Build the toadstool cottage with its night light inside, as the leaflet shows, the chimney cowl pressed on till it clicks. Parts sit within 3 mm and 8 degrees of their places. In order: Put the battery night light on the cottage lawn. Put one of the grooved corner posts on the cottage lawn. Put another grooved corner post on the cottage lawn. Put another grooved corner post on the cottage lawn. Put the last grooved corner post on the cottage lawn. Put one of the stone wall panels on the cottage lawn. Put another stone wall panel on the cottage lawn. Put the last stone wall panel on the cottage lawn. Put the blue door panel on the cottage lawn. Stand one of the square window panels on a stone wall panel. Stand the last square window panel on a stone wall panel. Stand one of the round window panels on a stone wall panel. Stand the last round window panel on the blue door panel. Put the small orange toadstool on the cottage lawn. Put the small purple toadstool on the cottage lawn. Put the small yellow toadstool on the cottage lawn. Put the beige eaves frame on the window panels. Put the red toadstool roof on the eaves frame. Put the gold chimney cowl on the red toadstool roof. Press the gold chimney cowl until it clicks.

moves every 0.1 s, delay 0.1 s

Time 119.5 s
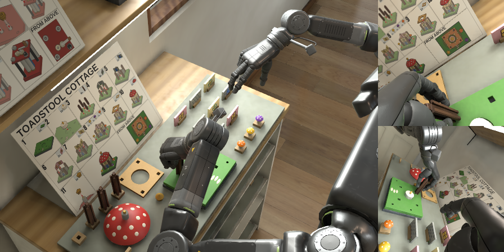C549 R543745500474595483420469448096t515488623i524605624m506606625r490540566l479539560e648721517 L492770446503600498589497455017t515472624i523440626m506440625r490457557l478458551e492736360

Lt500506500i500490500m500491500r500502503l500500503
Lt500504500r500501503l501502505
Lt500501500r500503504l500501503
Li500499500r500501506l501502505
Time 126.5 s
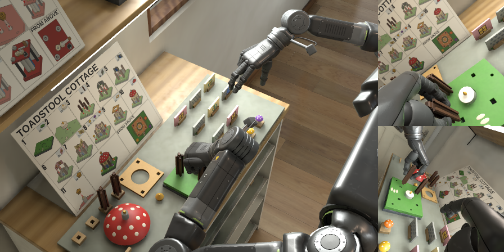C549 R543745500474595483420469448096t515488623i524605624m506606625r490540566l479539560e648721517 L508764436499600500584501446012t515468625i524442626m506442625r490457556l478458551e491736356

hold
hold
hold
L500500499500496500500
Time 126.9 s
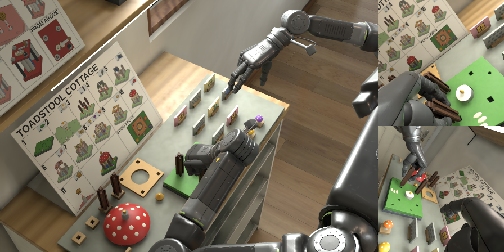C549 R543745500474595483420469448096t515488623i524605624m506606625r490540566l479539560e648721517 L508764436500600500584500446012t515468625i524442626m506442625r490457556l478458551e491736356

L499501498501491499500i498510497m501502500
L499501497502487499500e501500507
L499501498503487499500e499493506
L499500498502491500500e497490505
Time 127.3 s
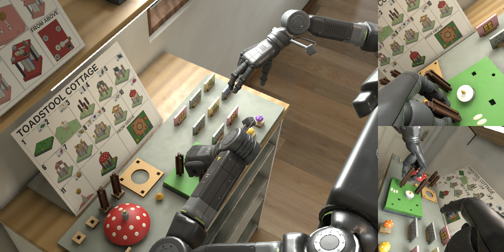C549 R543745500474595483420469448096t515488623i524605624m506606625r490540566l479539560e648721517 L508765436501600502591500458012t515468625i524442626m507441626r490457556l478458551e492736358

Le497490502
L500501498e497492501
L500501499e497492500
L500503499e499496500
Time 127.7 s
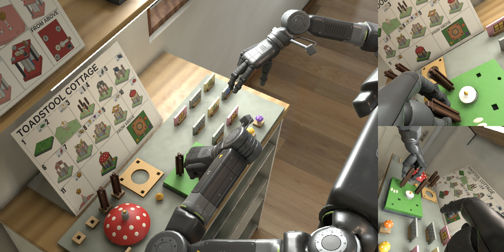C549 R543745500474595483420469448096t515488623i524605624m506606625r490540566l479539560e648721517 L508766436500600503593501463012t515468625i524442626m507441626r490457556l478458551e490732358

L500502499e500499500
L500504498t504489497i498510496e501501499
L500506498
L500499499
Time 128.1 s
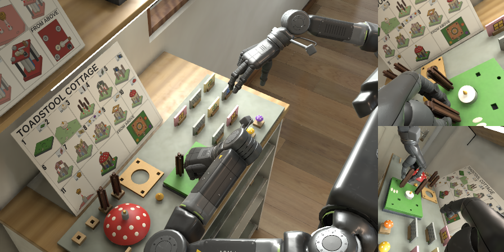C549 R543745500474595483420469448096t515488623i524605624m506606625r490540566l479539560e648721517 L508767436500600504593501463011t515468625i524443626m507441625r490457556l478458551e490732358

hold
hold
hold
hold
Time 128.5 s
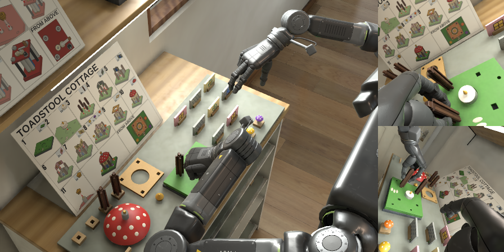C549 R543745500474595483420469448096t515488623i524605624m506606625r490540566l479539560e648721517 L508766436501600503593501463012t515469625i525443626m507441626r490457556l478458551e490732358

hold
L500497499
L500495499e497492501
hold
hold
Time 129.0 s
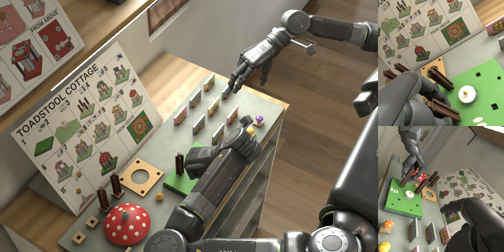C549 R543745500474595483420469448096t515488623i524605624m506606625r490540566l479539560e648721517 L508765436500600503593501463012t515469625i525443626m507441626r490457556l478458551e490730358

L501499498
hold
hold
L500500498500499501500
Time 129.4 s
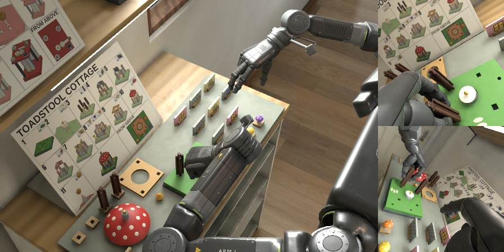C549 R543745500474595483420469448096t515488623i524605624m506606625r490540566l479539560e648721517 L508765436500600503593501463012t515469625i525443626m507441626r490457556l478458551e490730358

L500502498
L500503498499499501500
L500503498
L500503498
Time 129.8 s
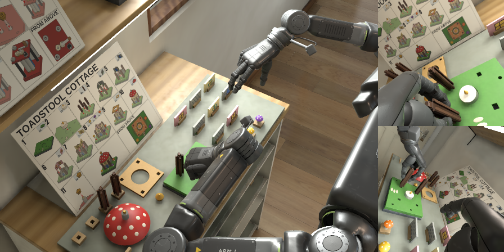C549 R543745500474595483420469448096t515488623i524605624m506606625r490540566l479539560e648721517 L508766436499600502593502464012t515469625i525443626m507441626r490457556l478458551e490730359

L500505498
L500506499
L500505499
L501503499
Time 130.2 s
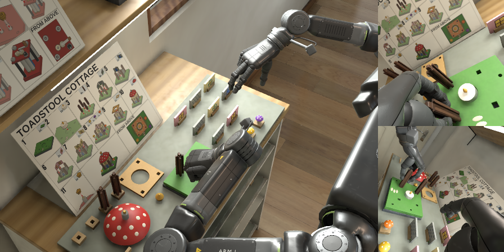C549 R543745500474595483420469448096t515488623i524605624m506606625r490540566l479539560e648721517 L508769435499600502593502464012t515469625i525443626m507441626r490457556l478458551e490732358

hold
hold
Lt502494498i498505498m500501499
Lt500499500i500501500m500501500
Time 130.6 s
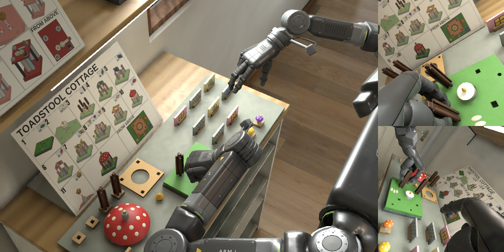C549 R543745500474595483420469448096t515488623i524605624m506606625r490540566l479539560e648721517 L508769435499600502593502464012t515469624i524442626m507441625r490457556l478458551e490732358

Lt500501500i500499500m500499500
Lt500502500i500499500m500498500
Lt500502500i500498500m500497500
Lt500503500i500498500m500497500
Lt500507500i500490499m500492500r500501502l500501501
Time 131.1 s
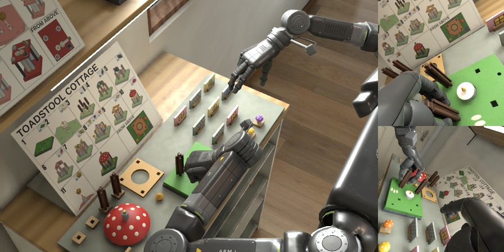C549 R543745500474595483420469448096t515488623i524605624m506606625r490540566l479539560e648721517 L508769435499600502593502464017t515471625i525440626m507439626r490457556l478458551e490732358

Lt500506500i499490499m500492500r500502506l501502505
Lt500503500r500501504l500501504
Li499497500r500503504l501502504
Lt500499500r500502504l501502503
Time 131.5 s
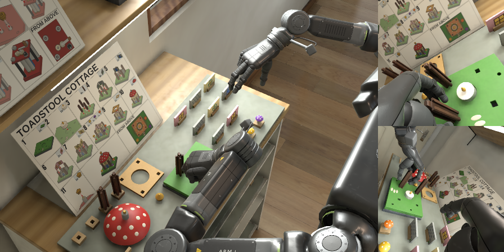C549 R543745500474595483420469448096t515488623i524605624m506606625r490540566l479539560e648721517 L508769435499600502593502464031t515477625i524430625m507431626r490459560l478460555e490732358

Ll501501503
L500494499
L500482499r500500502l500500501e496487502
L500472499r500499502l500500501e493473504
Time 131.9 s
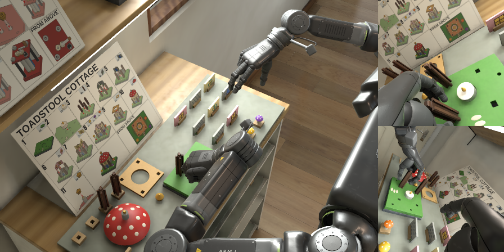C549 R543745500474595483420469448096t515488623i524605624m506606625r490540566l479539560e648721517 L508768435499600502593502464031t515476625i523430625m507430626r490461564l479461558e490730359

L500466498l500500501e491461504
L499463498e491455502
L499459498e494451502
L491461497500501500500e496452494
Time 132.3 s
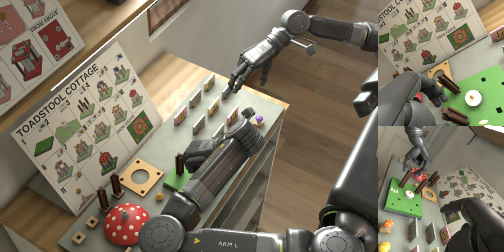C549 R543745500474595483420469448096t515488623i524605624m506606625r490540566l479539560e648721517 L508754435499600502593502464031t515476625i523430625m507430626r490460566l478461559e487712360

L477468494500502500500e496463480
L461479490500503499500e496481467
L450489487500504499500
L445498486500505500500
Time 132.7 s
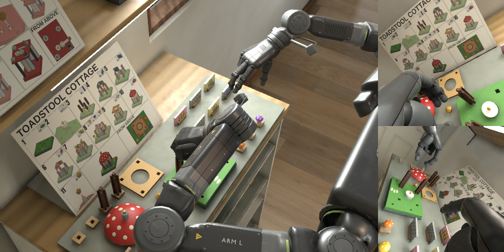C549 R543745500474595483420469448096t515488623i524605624m506606625r490540566l479539560e648721517 L497743433499600502592501461031t515476625i523430625m507430626r490460566l478461559e485703348

L444500486500505500500
L445501487499505500500
L445500487499505500500
L444500486500504500500
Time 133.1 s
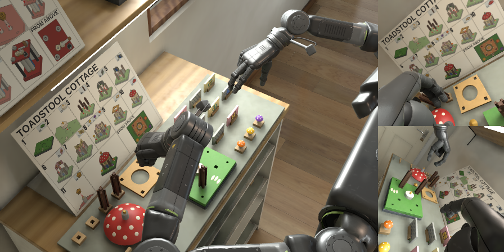C549 R543745500474595483420469448096t515488623i524605624m506606625r490540566l479539560e649721517 L474743428500600501589500454031t515476625i523430625m507430626r490460566l478461559e485705336

L444500486500504501500
L446502486500505501500
L450506487500505500500
L459515490500504500500
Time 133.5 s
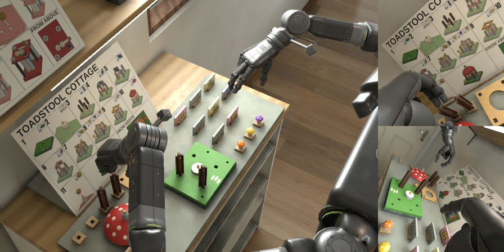C549 R543745500474595483420469448096t515488623i524605624m506606625r490540566l479539560e649721517 L451744422500600500586500448031t515476625i523430625m507430626r490460566l478461559e486707332

L475528494
L488538497
L497540498
L500536499
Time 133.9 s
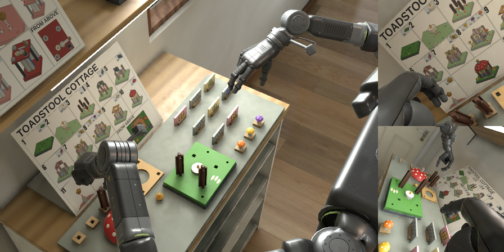C549 R543745500474595483420469448096t515488623i524605624m506606625r490540566l479539560e649721517 L441756420501600500584499446031t515476625i523430625m507430626r490460566l478461559e486713331

L502530499
L501526499e501508500
L501523499
L501517500
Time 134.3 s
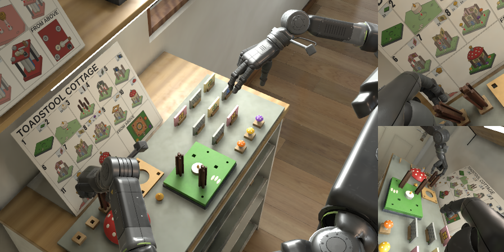C549 R543745500474595483420469448096t515488623i524605624m506606625r490540566l479539560e649721517 L441769420501600500584499446031t515476625i523430625m507430626r490460566l478461559e487717331

L501509500
hold
hold
hold
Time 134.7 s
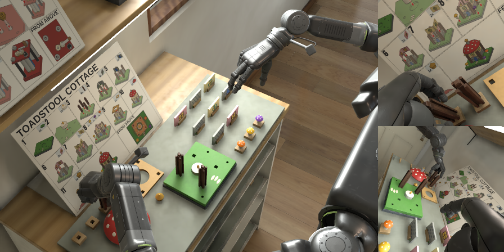C549 R543745500474595483420469448096t515488623i524605624m506606625r490540566l479539560e649721517 L441773420501600500584500446031t515476625i523430625m507430626r490460566l478461559e487719332

Lt500494500i500505500m499506500
hold
Lt500494500i500505500m500506500
Lt500495500i500505500m500506500
Lt500495500i500505500m500506500
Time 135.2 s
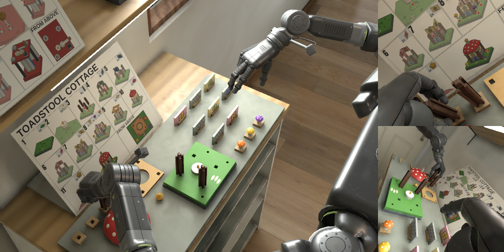C549 R543745500474595483420469448096t515488623i524605624m506606625r490540566l479539560e649721517 L441773420501600500584500446019t515470625i523435625m506437626r490460566l478461559e487719332

Lt500495500i500505500m500506500
Lt500500499i500505500m500501499
Lt500495498i500502499m500503498
Lt501490497i500502499m500505498r500500498l501499499
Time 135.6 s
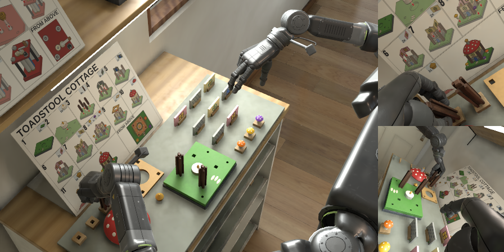C549 R543745500474595483420469448096t515488623i524605624m506606625r490540566l479539560e648721517 L441772420500600500584500446015t515470625i524440626m506440626r490460566l478461559e487719332

Lt501485496i499503498m500506497r500500497l501499497
L501495499i499504499
L501487499t501488496i499505498m499507497r500500497l501500497
L501477499t501489497r500500497
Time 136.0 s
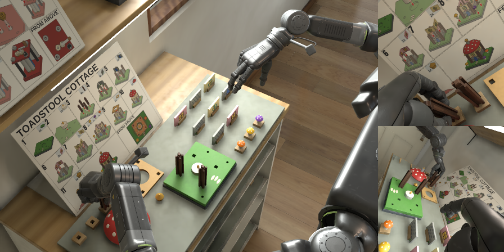C549 R543745500474595483420469448096t515488623i524605624m506606625r490540566l479539560e649721517 L441772420501600500584499446012t515467624i524439625m507440625r490460563l479460557e487718331

L501469499l500500498
L501462499r500500497l500500498
L500451499
L505448502m500506498r500499497l500499498e498477503
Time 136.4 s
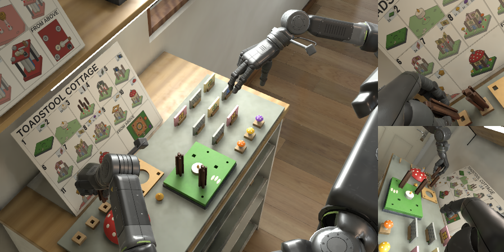C549 R543745500474595483420469448096t515488623i524605624m506606625r490540566l479539560e649721517 L441759420500600500584500446012t515467624i524440625m506440625r490460560l479460554e486713331

L515456509e498479508
L527471517e498486513
L538486525r500499498l500499499e498493517
L546497530e498497522
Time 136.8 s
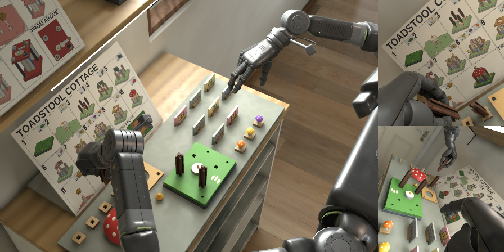C549 R543745500474595483420469448096t515488623i524605624m506606625r490540566l479539560e649721517 L448743425500600500584500446012t515467624i524440625m506440626r490459558l479459552e486706336

L549502532e498499527
L548501531r500498499l500499499e499499530
L549502531e500499532
L548501531
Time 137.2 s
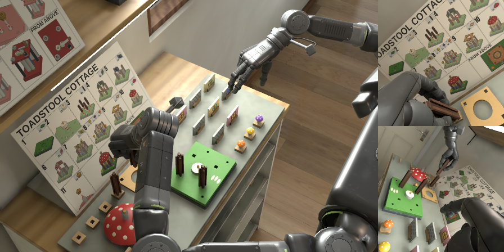C549 R543745500474595483420469448096t515488623i524605624m506606625r490540566l479539560e648721517 L468744438500600500584500446012t515467624i524440625m506440626r490458556l478458551e485706348

L548502530
L548502530
L547502530
L545504529e511499542
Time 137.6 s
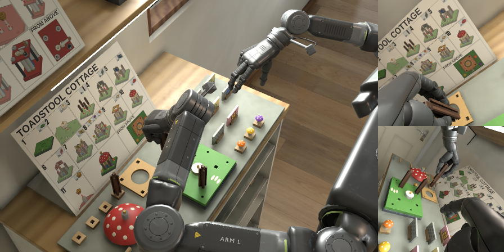C549 R543745500474595483420469448096t515488623i524605624m506606625r490540566l479539560e648721517 L487745452500600500584500446012t515467624i524440625m506440626r490457556l478458551e487706364

L539509525e511501536
L530520518e510508528
L517535509e506518515
L506540503
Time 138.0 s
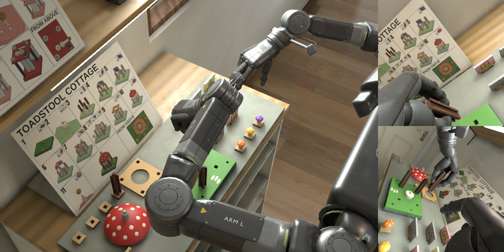C549 R543745501474595483420469448096t515488623i524605624m506606625r490540566l479539560e648721517 L502751462500600500584500446012t515467624i524440625m506440626r490457556l478458551e491709375

L502536499
L501524498
L501511498
L500502499
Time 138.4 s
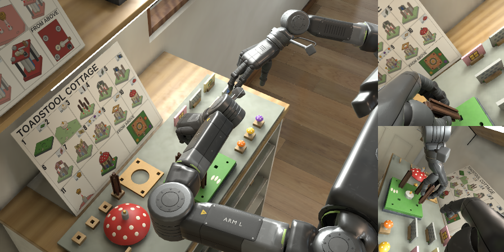C549 R543745500474595483420469448096t515488623i524605624m506606625r490540566l479539560e648721517 L503765462501600500584499446012t515467624i524440625m506440626r490457556l478458551e491716375

hold
hold
L500500498500497500500
L500501498499492501500
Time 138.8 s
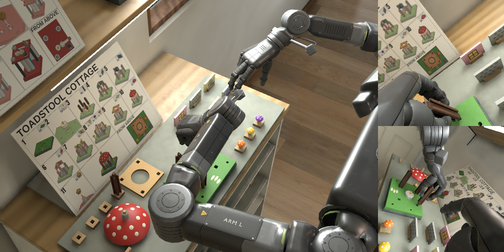C549 R543745500474595483420469448096t515488623i524605624m506606625r490540566l479539560e648721517 L503765462500600500585500448012t515467624i524440625m506440626r490457556l478458551e491716376

L500501498498491501500
hold
L500501498499498501500
L500502498
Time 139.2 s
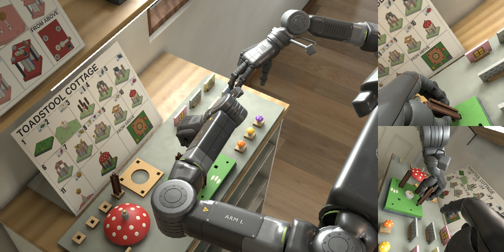C549 R543745501474595483420469448096t515488623i524605624m506606625r490540566l479539560e648721517 L502766462499600498589500455012t515467624i524440625m506440626r490457556l478458551e493716378

L500502498500500500500
L500502499
L500503499
L501504499
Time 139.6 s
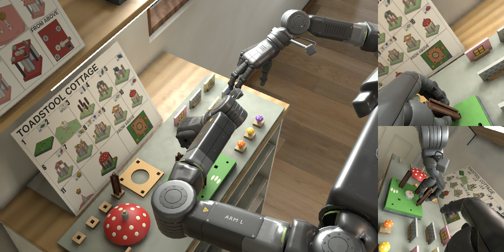C549 R543745500474595483420469448096t515488623i524605624m506606625r490540566l479539560e648721517 L502767462499600498589499455012t515467624i524440625m506440626r490457556l478458551e493717378

L501505499
L500505499
L500504498
hold
